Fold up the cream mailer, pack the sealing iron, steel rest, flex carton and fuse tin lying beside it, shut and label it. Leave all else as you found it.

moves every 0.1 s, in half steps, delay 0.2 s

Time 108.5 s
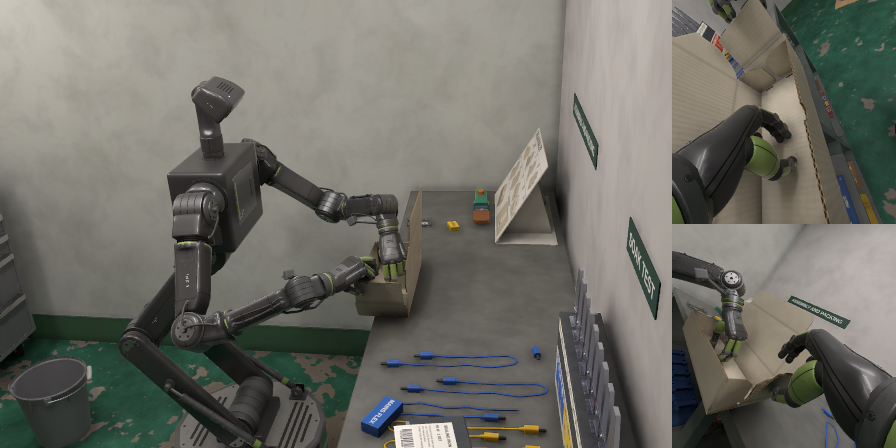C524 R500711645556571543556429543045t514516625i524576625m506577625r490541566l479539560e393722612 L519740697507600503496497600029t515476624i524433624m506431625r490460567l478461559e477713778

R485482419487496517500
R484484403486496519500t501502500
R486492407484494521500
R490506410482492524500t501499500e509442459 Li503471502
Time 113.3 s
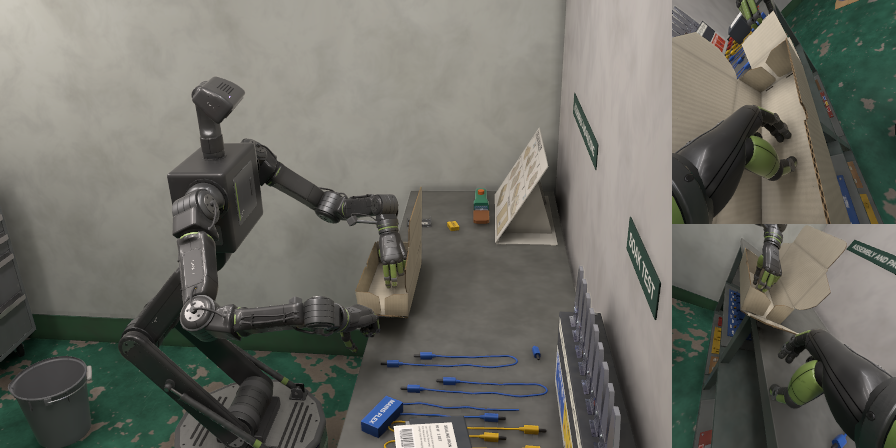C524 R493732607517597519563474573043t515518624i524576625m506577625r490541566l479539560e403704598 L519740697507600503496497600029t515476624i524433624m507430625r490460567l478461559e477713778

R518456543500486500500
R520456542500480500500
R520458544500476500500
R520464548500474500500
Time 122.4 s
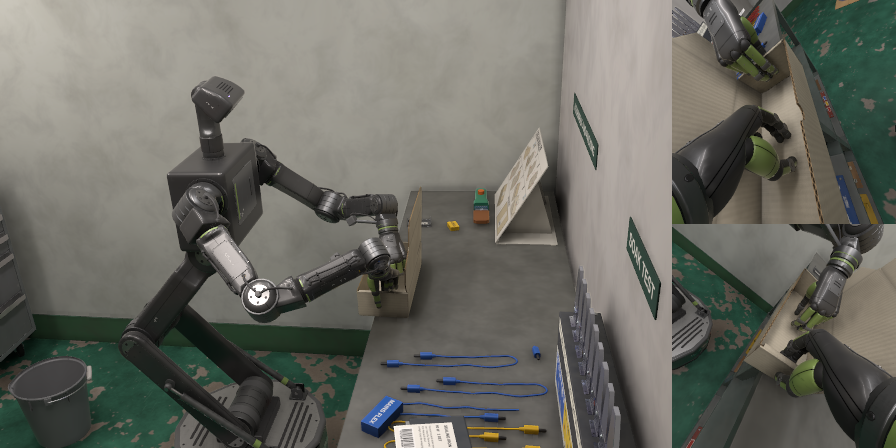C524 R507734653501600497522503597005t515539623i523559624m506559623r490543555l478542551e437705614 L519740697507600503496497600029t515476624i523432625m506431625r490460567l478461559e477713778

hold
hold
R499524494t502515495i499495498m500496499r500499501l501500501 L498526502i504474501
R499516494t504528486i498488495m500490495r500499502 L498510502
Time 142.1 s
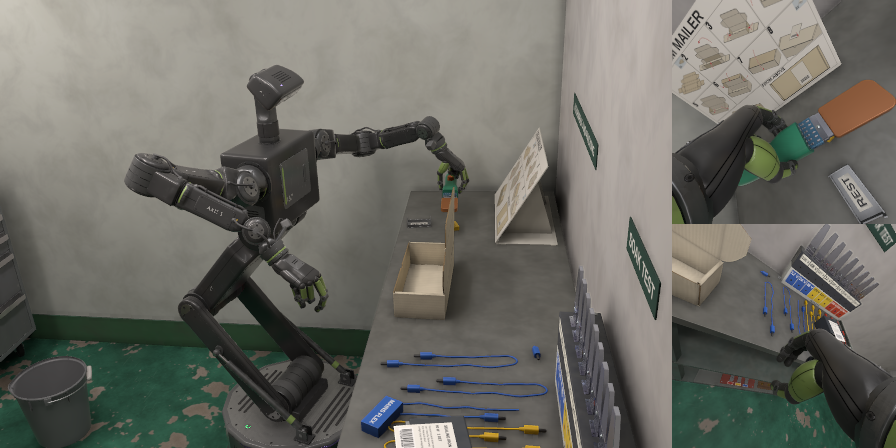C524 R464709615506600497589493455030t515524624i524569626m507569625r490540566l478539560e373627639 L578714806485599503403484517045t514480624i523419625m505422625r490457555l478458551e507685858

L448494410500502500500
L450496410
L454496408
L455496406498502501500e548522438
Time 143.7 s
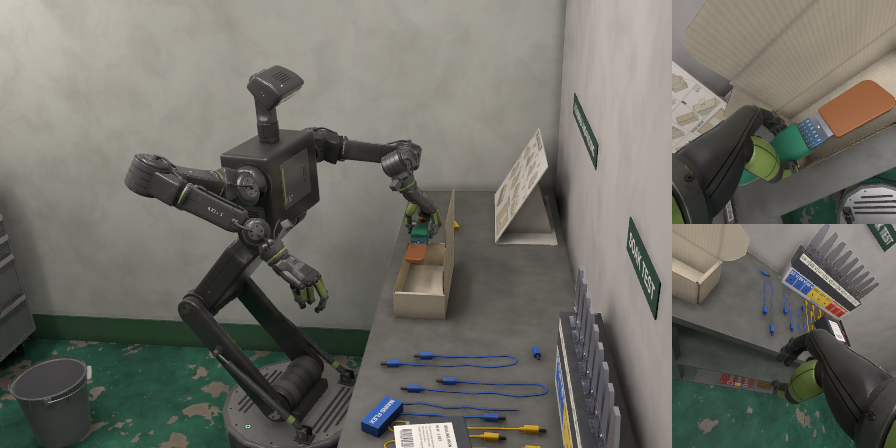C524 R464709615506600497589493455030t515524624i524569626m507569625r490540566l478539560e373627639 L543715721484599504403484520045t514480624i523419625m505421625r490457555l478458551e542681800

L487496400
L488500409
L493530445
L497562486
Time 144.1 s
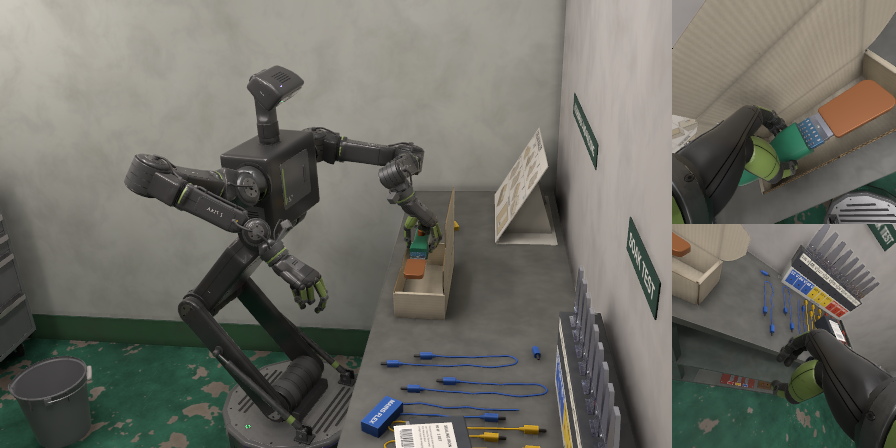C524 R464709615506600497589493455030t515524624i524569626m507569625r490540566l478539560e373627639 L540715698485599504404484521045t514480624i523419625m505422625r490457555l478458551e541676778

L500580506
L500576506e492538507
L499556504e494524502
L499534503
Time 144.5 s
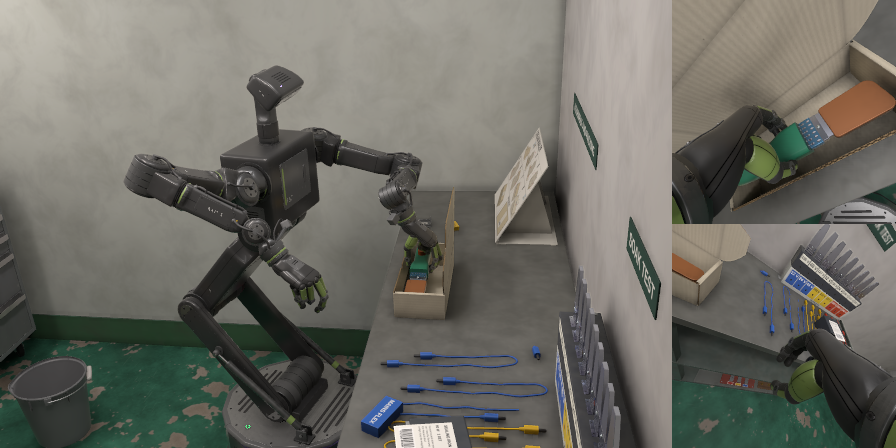C524 R464709615506600497589493455030t515524624i524569626m507569625r490540566l478539560e373627639 L540727693485599504404484521045t514480624i523419625m506421625r490457555l478458551e538683772

L499512503
L499500503
hold
hold
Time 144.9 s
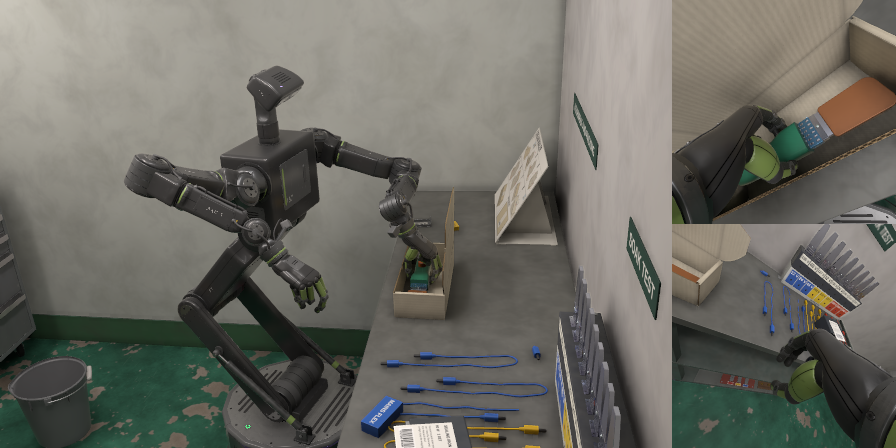C524 R464709615506600497589493455030t515524624i524569626m507569625r490540566l478539560e373627639 L540737693485599503403485521045t514480624i523419625m506421625r490457555l478458551e538687773

L499500503t501479495i499510499m501511498
Lt500493499i500504500m500504500
Lt500501500i500499500m500499500
Lt500503500i500497500m499497500
Lt500504500i500495500m500495500
Lt500508500i500494500m500494500r500502504l500502504
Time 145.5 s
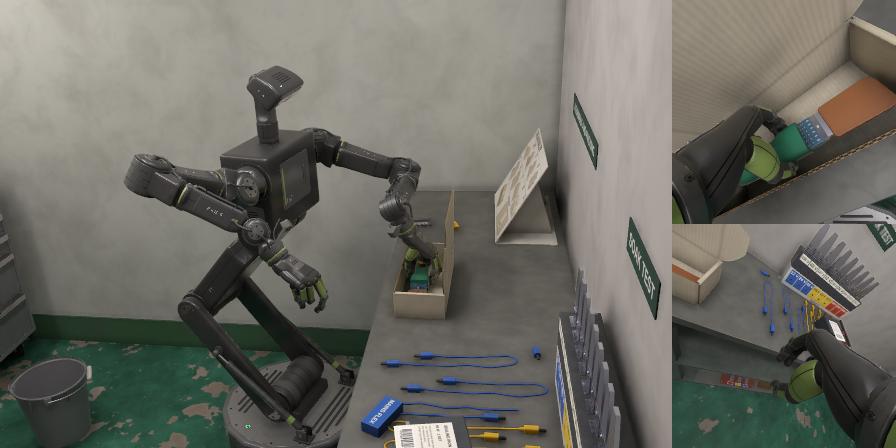C524 R464709615506600497589493455030t515524624i524569626m507569625r490540566l478539560e373627639 L540737693485599503403485521048t514482624i523418625m506420625r490457555l478458551e538687773

Lt501507500i500498500m501497500r500501503l500501503
Lt501505500i500503500m501501500r500502507l501502506
Lr500501504l501501502
Lt501504500l500500502
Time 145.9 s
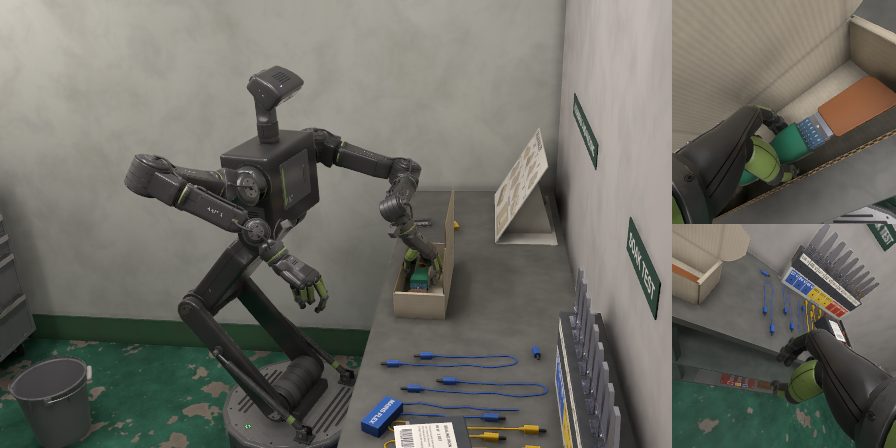C524 R464709615506600497589493455030t515524624i524569626m507569625r490540566l478539560e373627639 L540737693485599503403484521058t514487624i523413625m506415625r490458559l478459553e538687773

L497494503t501505500r500500502l500500502
L497482503
L499468503t500505500r500500502
L498454501t500506500r500500502l500500502
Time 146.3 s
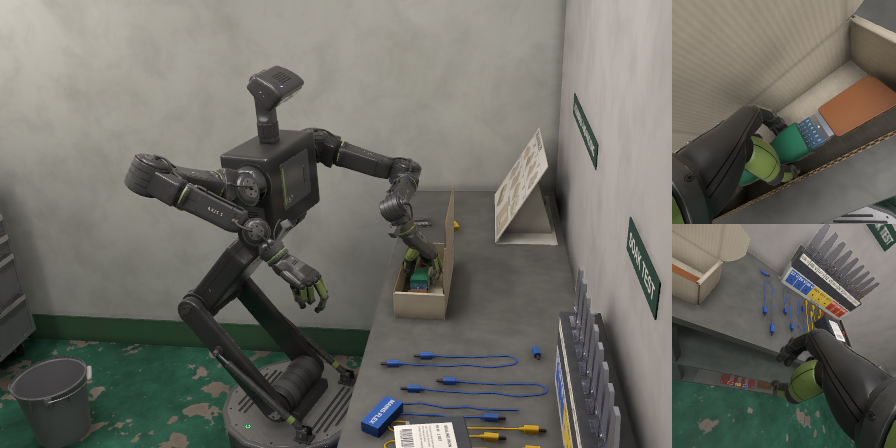C524 R464709615506600497589493455030t515524624i524569626m507569625r490540566l478539560e373627639 L540736694485599503403484521055t515487624i523416625m507417625r490459563l478460557e538687773

L499442503
L497440503r500500502
L499444503t500501500l501500501
L501464502t500498500
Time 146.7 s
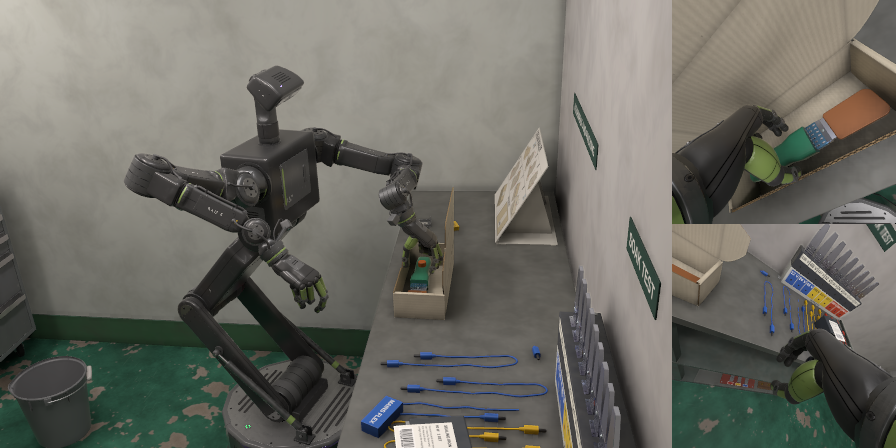C524 R464709615506600497589493455030t515524624i524569626m507569625r490540566l478539560e373627639 L540728693485599503404484521059t515491624i523416625m507417625r490459565l478460559e539683773

Lt500497500
hold
hold
hold
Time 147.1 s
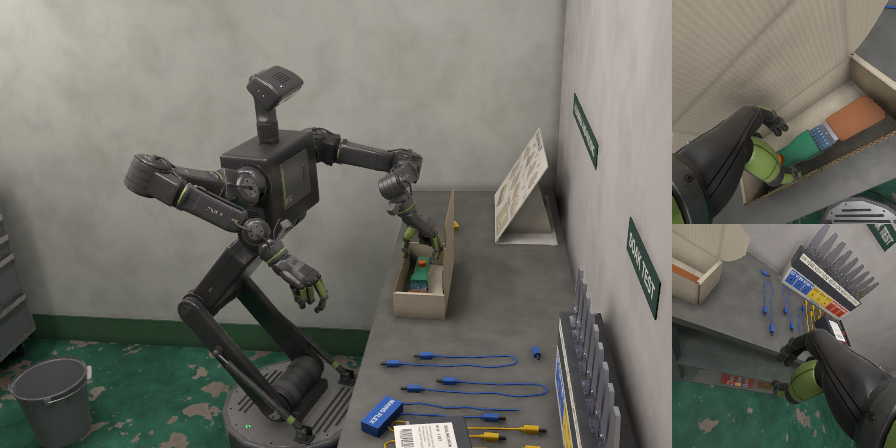C524 R464709615506600497589493455030t515524624i524569626m507569625r490540566l478539560e373627639 L540720693485599503404484521058t516490624i523416625m507417625r490459566l479461560e539679772

hold
L498500505
hold
L499498504
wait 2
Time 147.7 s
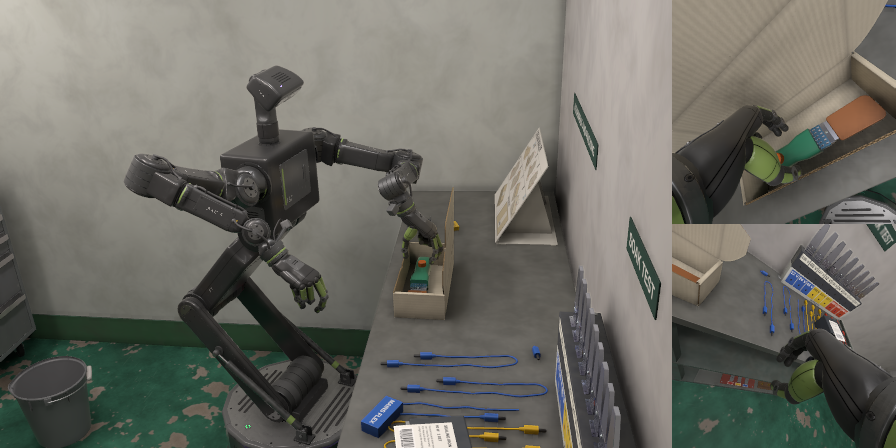C524 R464709615506600497589493455030t515524624i524569626m507569625r490540566l478539560e373627639 L540721694485599503404484521058t516490624i523416625m507417625r490459566l479461560e539680773

L502464523502508499500t499506500i501494500m500494500e509476520
L504434547501516497500e518460543
L510438573501526496500e520466572
L513462593502534495500t500502500e517480598
L517472600501536496500
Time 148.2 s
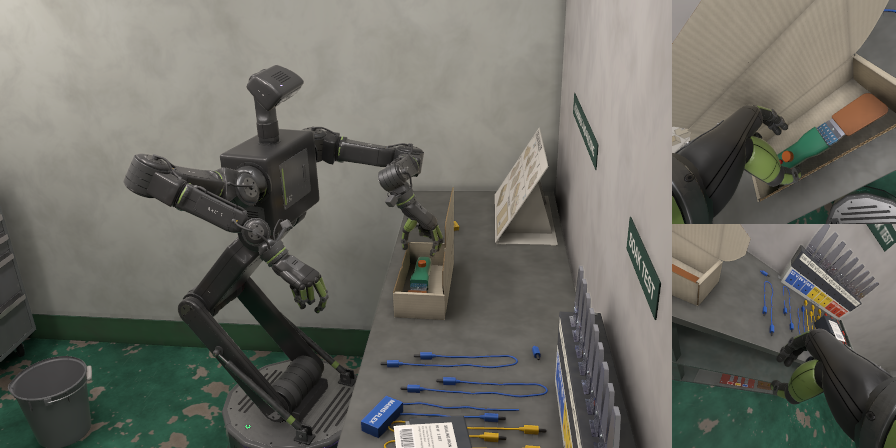C524 R464709615506600497589493455030t515524624i524569626m507569625r490540566l478539560e373627639 L540715697486599505404485525063t515493625i524414626m507414625r490459566l479461560e541675777

L518478598501536496500
L522482596502536495500
L524486596502536495500
L528490596501536496500
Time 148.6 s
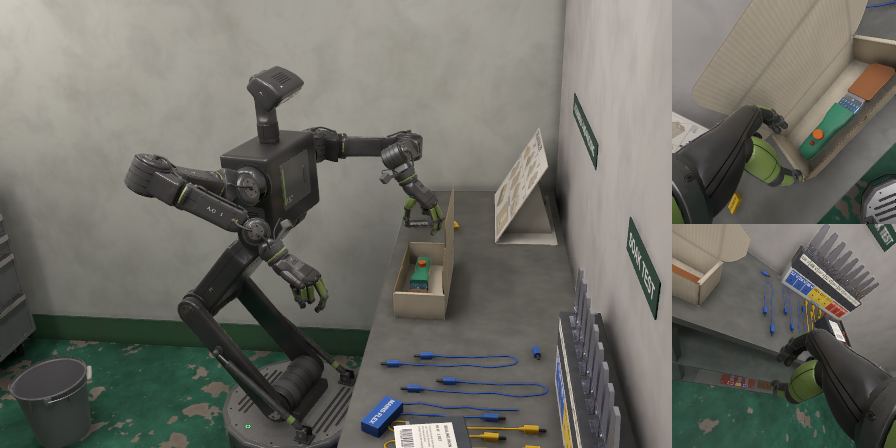C524 R464709615506600497589493455030t515524624i524569626m507569625r490540566l478539560e373627640 L544707720492599509415489551070t515496624i524411625m507411625r490459566l479461560e543672802

L531494597499536496500
L535498596498536494500e444490614
L537504595500536494500e438484605
L540508594500536494500
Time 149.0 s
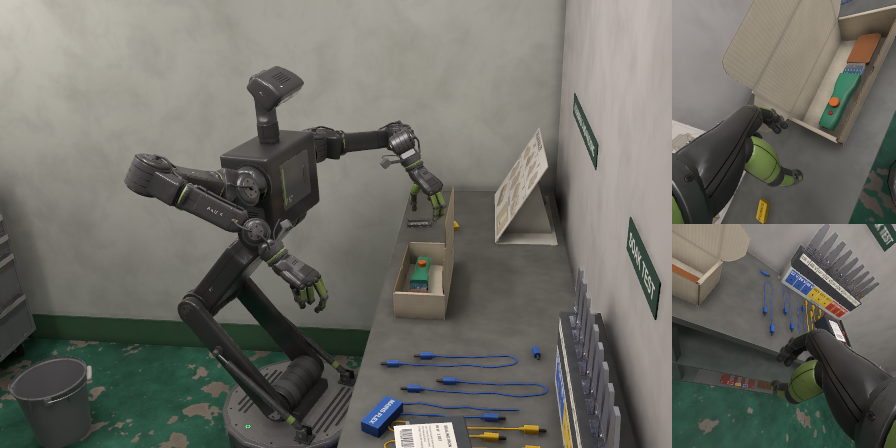C524 R464709615506600497589493455030t515524624i524569626m507569625r490540566l478539560e373627640 L550705738498599511429491570070t515496624i524411625m507411625r490459566l479461560e536671828

L544512592498536494500
L548514591498536494500
L550520590498536494500
L552522590498536494500
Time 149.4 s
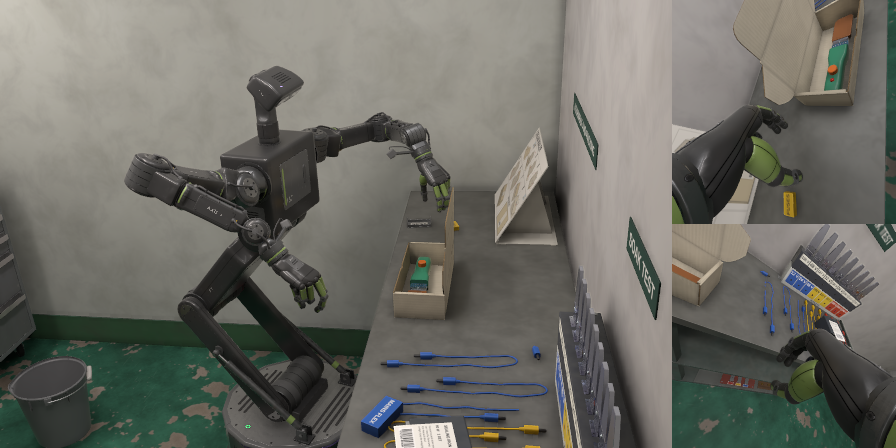C524 R464709615506600497589493455030t515524624i524569626m507569625r490540566l478539560e373627639 L560707761506599509454495588070t515496624i524411625m507411625r490459566l479461560e522669849

L553526587498534494500
L556530584496534495500
L553534576497532497500
L532550546499520498500
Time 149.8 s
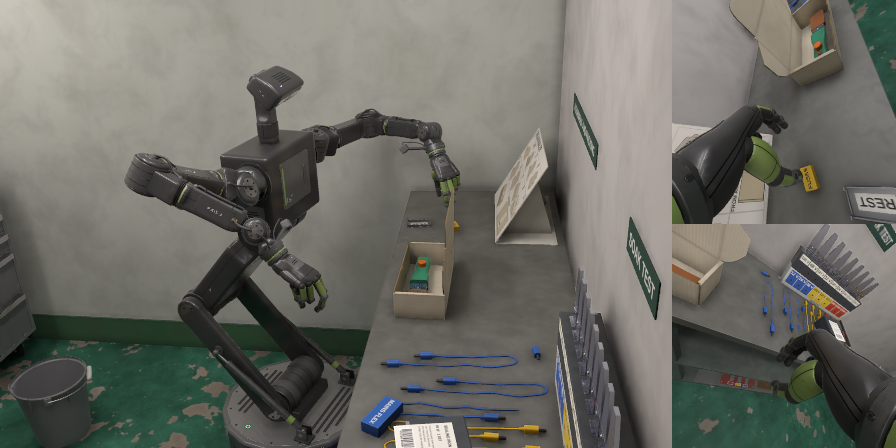C524 R464709615506600497589493455030t515524624i524569626m507569625r490540566l478539560e373627639 L571712781512599504478498598070t515496624i524411625m507411625r490459566l479461560e513667857

L509562514501508497500
L498542501
L497512499
hold
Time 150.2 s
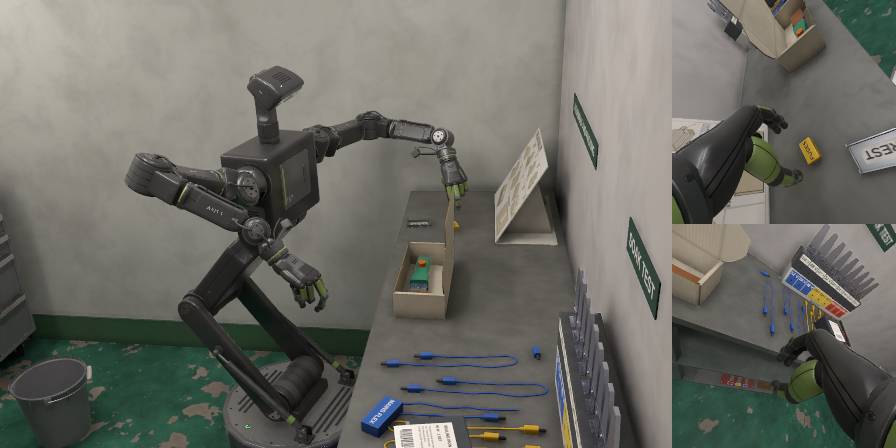C524 R464709615506600497589493455030t515524624i524569626m507569625r490540566l478539560e373627639 L579721792513599501493500600070t515496624i524411625m507411625r490459566l479461560e513669857

hold
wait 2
L499498498
L501498496
hold
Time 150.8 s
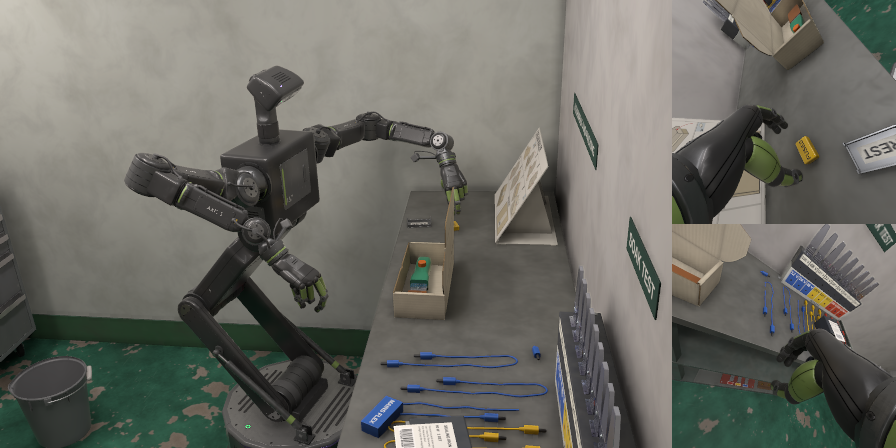C524 R464709615506600497589493455030t515524624i524569626m507569625r490540566l478539560e373627639 L579724792514599501493500600070t515496624i524411625m507411625r490459566l479461560e513669857

hold
hold
L500522500500498500500
L499548498500496500500
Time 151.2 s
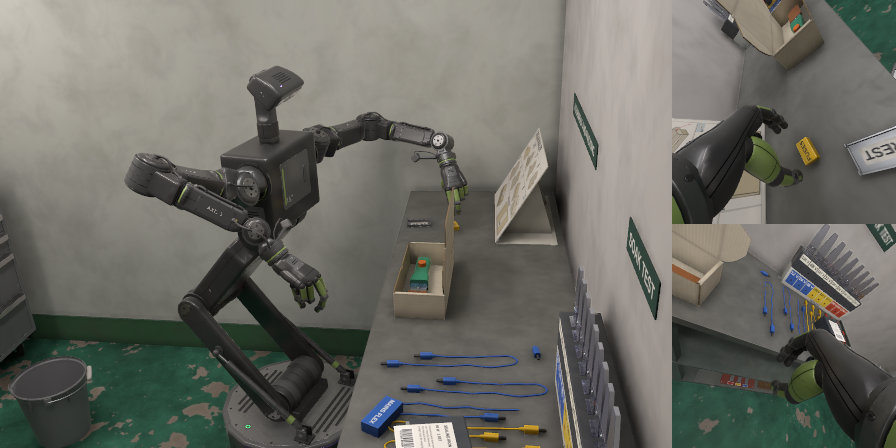C524 R464709615506600497589493455030t515524624i524569626m507569625r490540566l478539560e373627639 L579724791514599501493500600070t515496624i524411625m507411625r490459566l479461560e513669857

L499558498
L499554498500498500500
L499542498
L498530501e505500496
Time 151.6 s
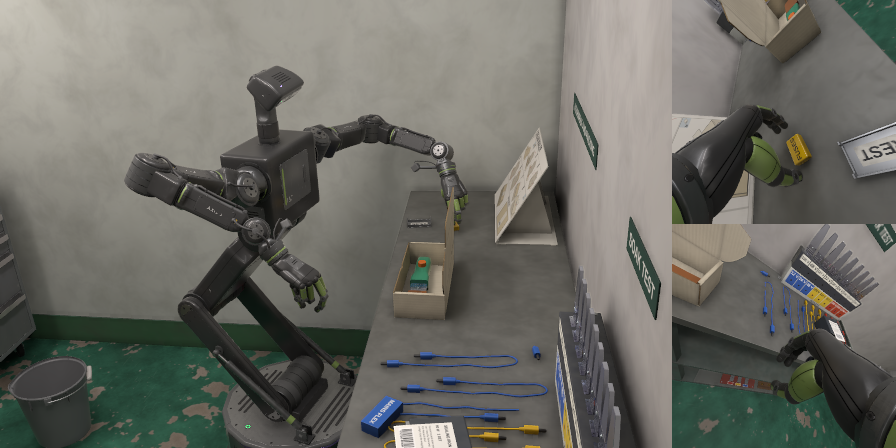C524 R464709615506600497589493455030t515524624i524569626m507569625r490540566l478539560e373627639 L579734791514599501492500600070t515496624i524411625m507411625r490459566l479461560e514671856

L498514501
hold
hold
hold
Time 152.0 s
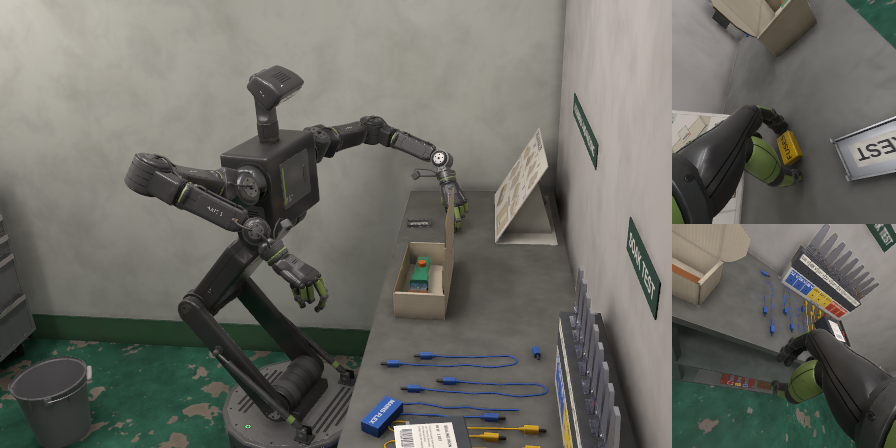C524 R464709615506600497589493455030t515524624i524569626m507569625r490540566l478539560e373627639 L579740791514599502491500600070t515496624i524411625m507411625r490459566l479461560e515672855

L500498500t500495500i500505500m500505500
hold
Li500505500m500505500
Lt500496500i500505500m500505500
Lt500496500i500505500m500505500
Lt500496500i500505500m500505500
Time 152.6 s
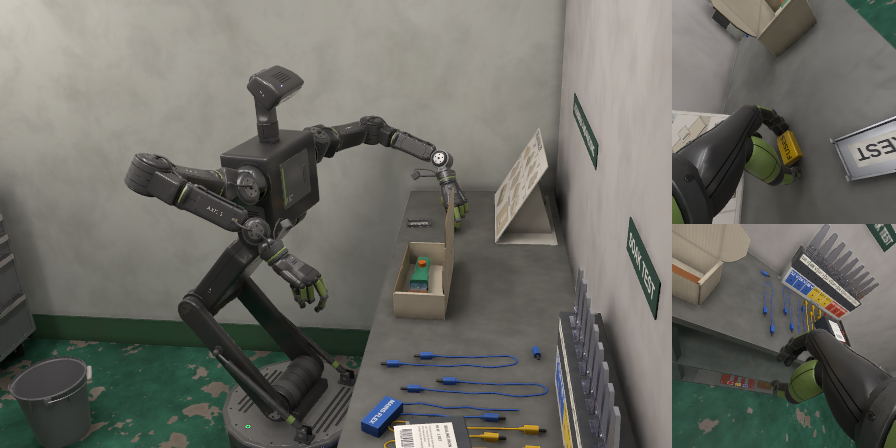C524 R464709615506600497589493455030t515524624i524569626m507569625r490540566l478539560e373627639 L579740791514599502491500600062t515492624i524415625m507415625r490459566l479461560e515672855

Lt500496500i500505500m500505500
Lt500496500i500505500m500505500
Lt500496500i500505500m500505500
Lt500496500i500505500m500505500
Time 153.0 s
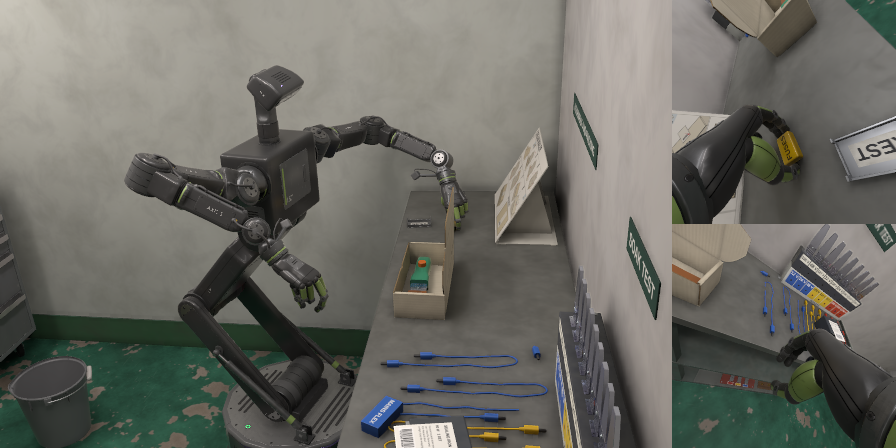C524 R464709615506600497589493455030t515524624i524569626m507569625r490540566l478539560e373627639 L579740791514599502491500600052t515488624i524421625m507421625r490459566l479461560e515672855

Lt500498500i500501500m500501500
Lt500493499i499502499m500502499r500500498l500500499
Lt501488498i499504499m500503498r500500497l500500497
Lt501488498i499505499m500505498
Lt501488499i499507500m500507499r500500497l501500497
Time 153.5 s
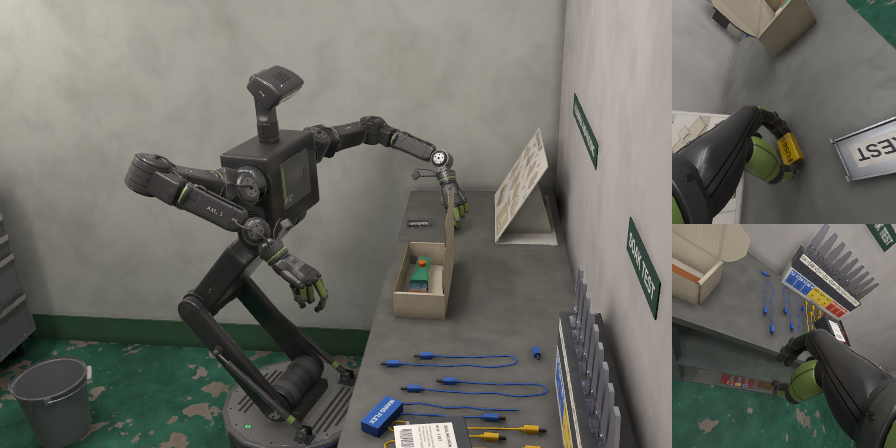C524 R464709615506600497589493455030t515524624i524569626m507569625r490540566l478539560e373627639 L579740791514599502491500600046t515486625i524425625m507425626r490459566l479461560e515672855

Li499507499r499500497l501500498
Ll501500498
Li500506499r500500497l500500498
hold
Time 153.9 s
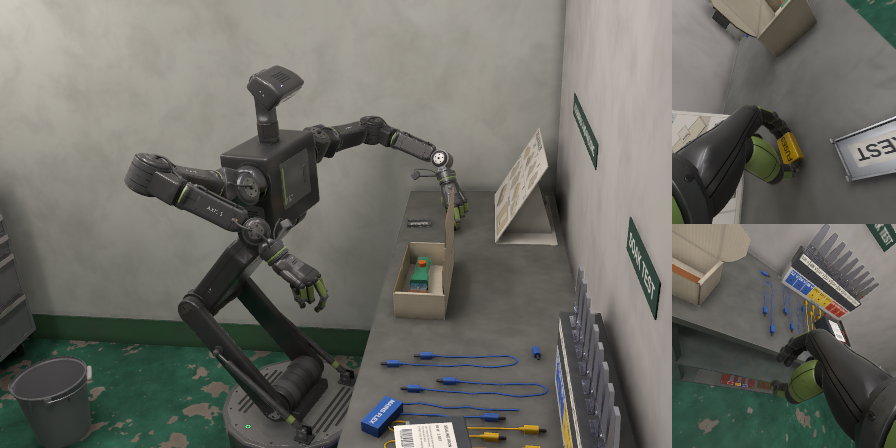C524 R464709615506600497589493455030t515524624i524569626m507569625r490540566l478539560e373627639 L579740791514599502491500600044t515485624i523425626m507426625r490459562l479460556e515672855

L500492500t501487498m499505498r500499497l500500498
L500482500
L500460500r500499498l500499498
L500434500
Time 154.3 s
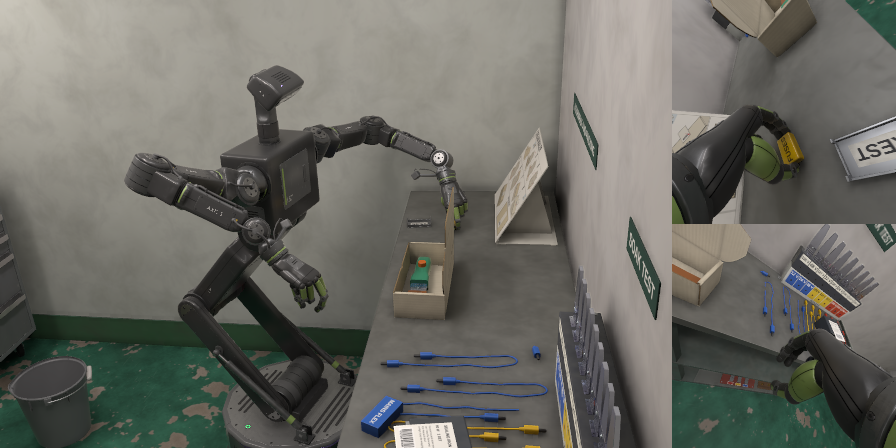C524 R464709615506600497589493455030t515524624i524569626m507569625r490540566l478539560e373627639 L579740791514599502491500600044t515485625i524426625m507426625r490459559l479460554e514672855

L498420501r500499498
L500416500
L500434500r499499499l500499499
L500470500
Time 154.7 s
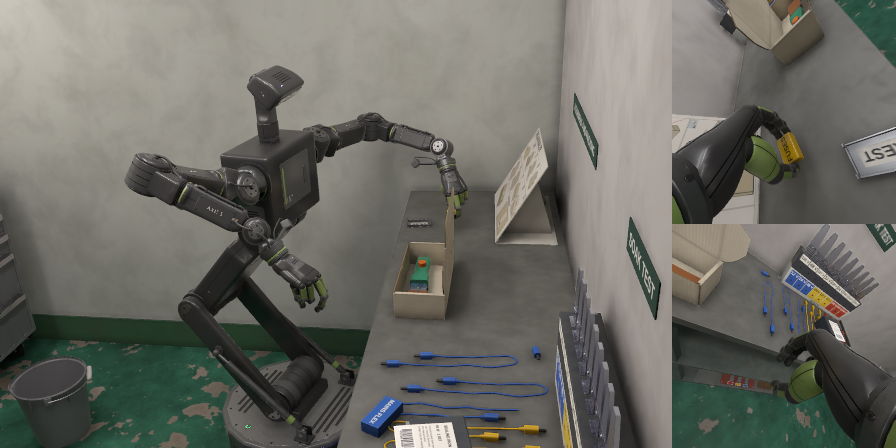C524 R464709615506600497589493455030t515524624i524569626m507569625r490540566l478539560e373627639 L579729791514599501491500600044t515485624i524425625m506426625r490459557l479459552e513669857

L500494500
hold
hold
L499478498
